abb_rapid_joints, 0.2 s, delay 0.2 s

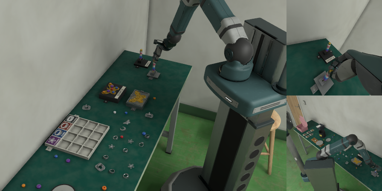R joints 88 54 104 -13 31, 106 -577 105, 31 -2 -95, -38 -92 -10, 2, tips 14 38 124, 25 57 126, 6 53 124. Torso joints 777. Base. Camera 965 846 1083, -39 -70 -60, -89 45 6
MoveAbsJ [88.5,54.5,104.1,-13.3,30.8], vmax, fine, tool0;
g_MoveTo 1.9;
Set_thumb [14.0,37.9,124.2];
Set_index [25.3,56.6,126.3];
Set_middle [6.3,53.0,123.8];
Set_torso [776.5];
Set_base [0.0,0.0,0.0];

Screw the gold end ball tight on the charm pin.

MoveAbsJ [87.5,54.2,108.7,-23.2,28.7], vmax, fine, tool0;
g_MoveTo 0.0;
Set_thumb [20.6,59.1,116.0];
Set_index [21.6,42.6,121.0];
Set_middle [5.7,47.8,122.4];
